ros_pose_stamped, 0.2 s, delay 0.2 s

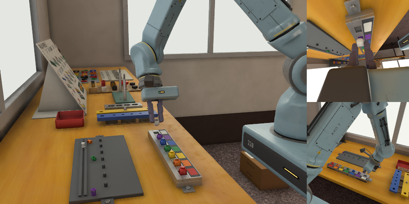R 452 -116 65, -1 46 -89, -100 0 1, 13. Base. Camera 626 693 321, -20 -95 -24, -98 21 -1
pose: {position: {x: 0.4517, y: -0.1156, z: 0.0652}, orientation: {x: -0.686, y: 0.689, z: 0.169, w: 0.163}}
gripper: {position: 0.0135}
base: {forward: 0.0000, left: 0.0000, turn_left: 0.000}

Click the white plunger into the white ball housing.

pose: {position: {x: 0.4527, y: -0.1245, z: 0.0662}, orientation: {x: -0.599, y: 0.597, z: 0.377, w: 0.377}}
gripper: {position: 0.0088}
base: {forward: 0.0000, left: -0.0001, turn_left: 0.000}
